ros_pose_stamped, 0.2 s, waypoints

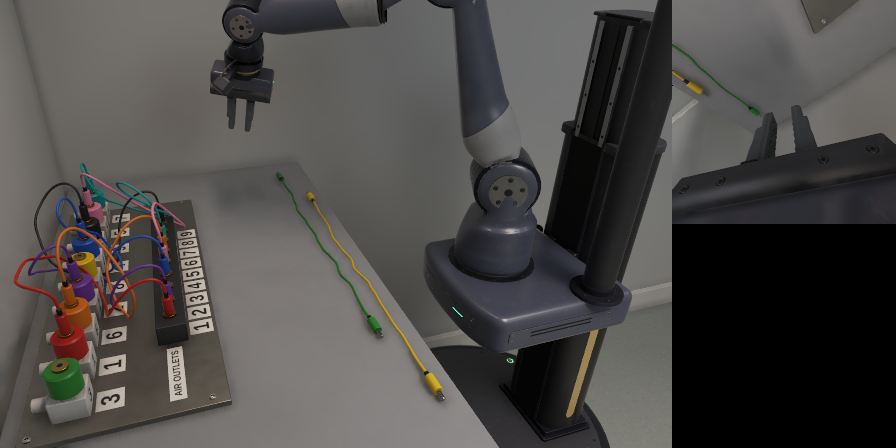R 491 -283 169, 7 -37 -93, 95 -27 18, 21. Base. Camera 625 751 498, -27 -84 -48, -95 31 0
pose: {position: {x: 0.4913, y: -0.2832, z: 0.1694}, orientation: {x: 0.794, y: 0.578, z: -0.081, w: 0.171}}
gripper: {position: 0.0208}
base: {forward: 0.0000, left: 0.0000, turn_left: 0.000}

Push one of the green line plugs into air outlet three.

pose: {position: {x: 0.4125, y: -0.2998, z: 0.0994}, orientation: {x: 0.683, y: 0.634, z: -0.241, w: 0.271}}
base: {forward: 0.0003, left: -0.0003, turn_left: 0.000}
